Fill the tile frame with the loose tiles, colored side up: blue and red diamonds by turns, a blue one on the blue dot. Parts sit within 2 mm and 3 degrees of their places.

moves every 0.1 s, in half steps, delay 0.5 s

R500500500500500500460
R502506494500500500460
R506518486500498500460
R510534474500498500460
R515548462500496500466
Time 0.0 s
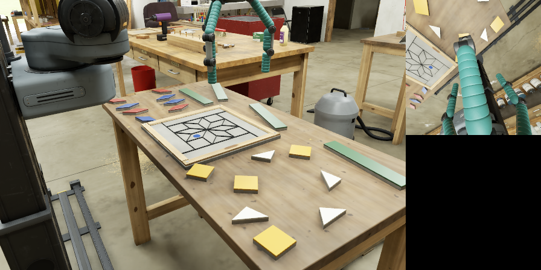C526 R513538403500600500551500414128e461437402

R519562452500496500500
R523574446500496498500
R525584442500496498500
R525584442500496498500
R525584442498496498500
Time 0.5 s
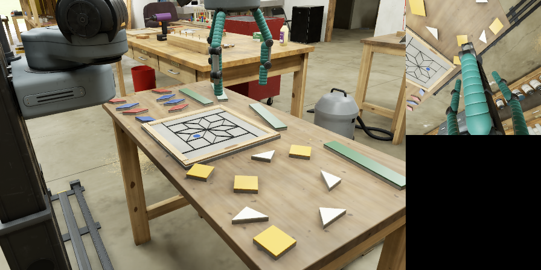C526 R514543399500600500552500415101e464437401

R523582442498496498500
R525582442500496498500
R525584440500494498500
R525582440
R525576444498496498500
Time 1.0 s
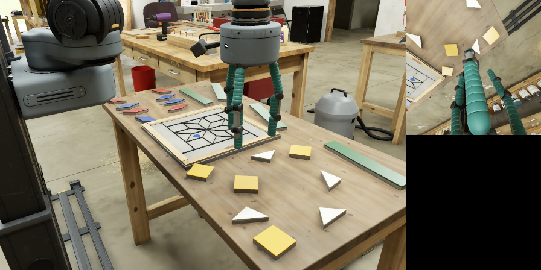C526 R521565385499600501556501417081e482444392

R521564452498496498500
R517554460498496498500
R514544468498496498500
R510534480
R506520490
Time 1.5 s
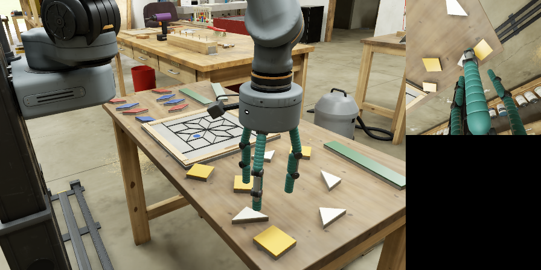C526 R527587369499600501559501419081e498461379

R504512496
hold
hold
hold
R500502500
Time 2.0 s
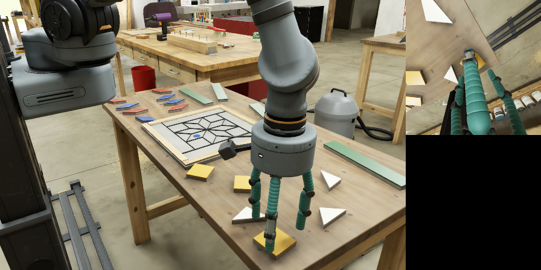C526 R531600361499600500561501421081e505474371

R502510498
R506518496500500498500
R506522496
R502520498500500500483
R500512500
R500506500
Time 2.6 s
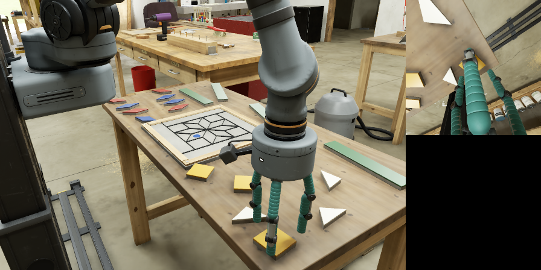C526 R531601360500600500561500421081e506475371

hold
hold
hold
hold
R500478502
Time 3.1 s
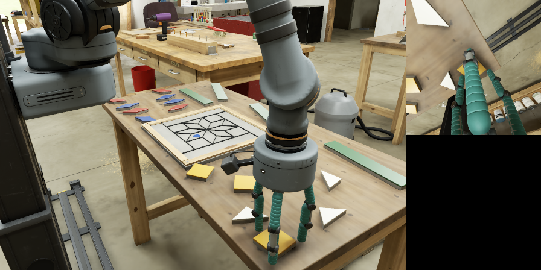C526 R532606360500600500561500421075e507479370

R496458508
R488450528500502500500
R483456548
R477468570500502500500
R469480586
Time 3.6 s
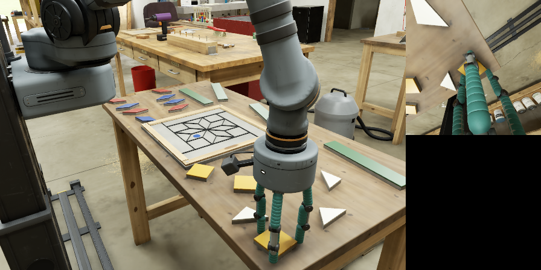C526 R532606360500600500561500421067e507479370

R466488599500504502500
R464494603
R464498607502504502500e501486572
R464500605e497492572
R462500603502504500500
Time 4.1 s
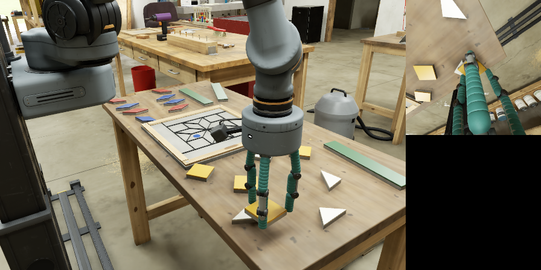C526 R528595372501600500560499420067e504468377

R464500603
R464500603500504502500
R464500605
R466498607500504502500
R466496605
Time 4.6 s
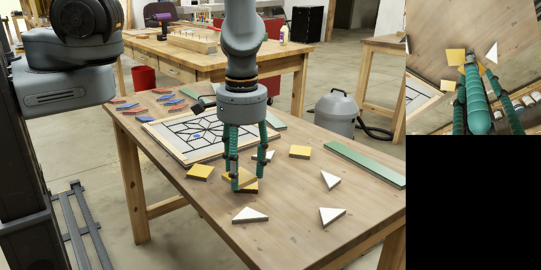C526 R517593400501600500558499418067e505462397

R466498605502504500500
R466498607
R466498603502502502500
R467500597502504502500
R473504584
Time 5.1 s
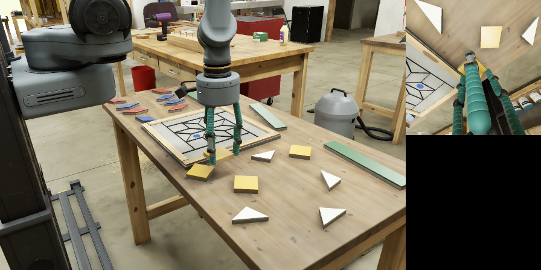C526 R507594427500600499555499417067e503461423

R479506568
R489508548502502500500
R492508530
R498510516
R500510504
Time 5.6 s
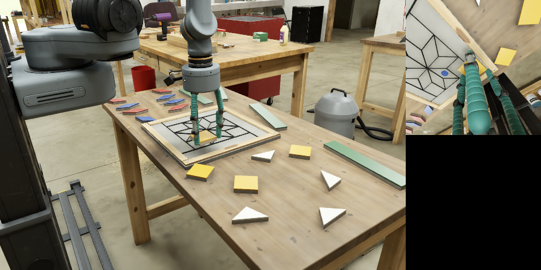C526 R497594454500600499553499415067e494461448

R502508500
R502506500
hold
hold
hold
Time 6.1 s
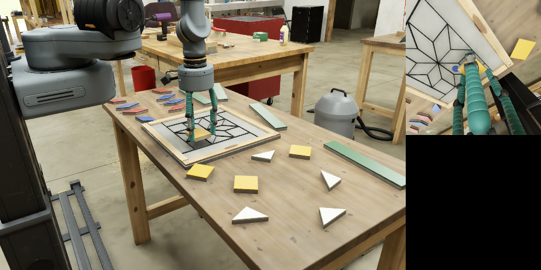C526 R494597463500600500552500414067e489464457

R500502498
R500504498500502500500
R500506500
R500508500
R500510500
R500510500
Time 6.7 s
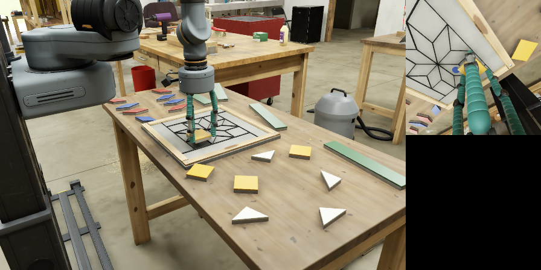C526 R494598463500600500552500414067e489466456

R500512500
R500512500
R500508500
hold
R500500500500500500510
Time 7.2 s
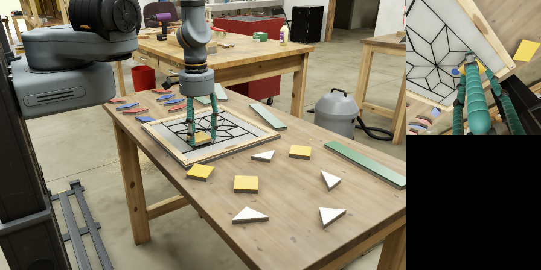C526 R494601463500600500551500414067e489468456

R500500500500500500506
hold
hold
hold
hold
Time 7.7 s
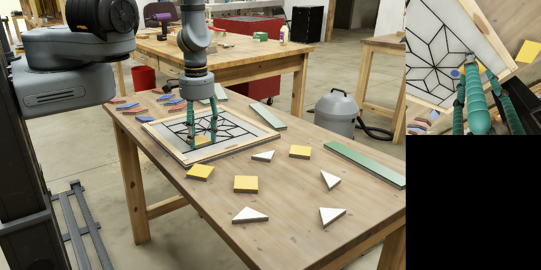C526 R494603463500600500551500414067e489470456

R502486498
R504474492500502500500
R512470476500510500500
R521474456500518500507
R533480433500524500500
R543486415498528502500
